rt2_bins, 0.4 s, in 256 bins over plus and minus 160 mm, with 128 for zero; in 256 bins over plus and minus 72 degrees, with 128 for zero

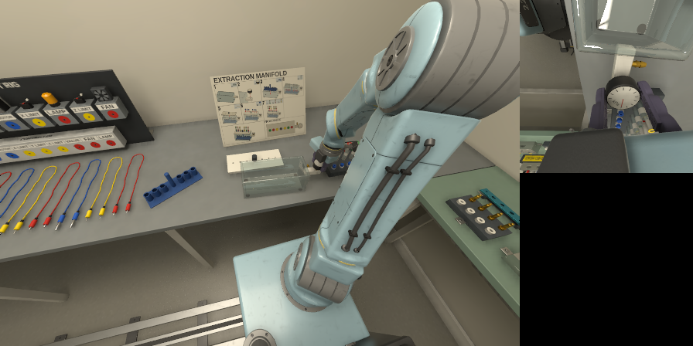R 358 -163 106, 0 0 -100, 98 18 0, 41. Base. Head -15 52. Camera 12 165 608, 60 -16 -79, -26 -97 0

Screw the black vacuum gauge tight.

0 128 136 129 128 128 71 128 128 128 128 128 128
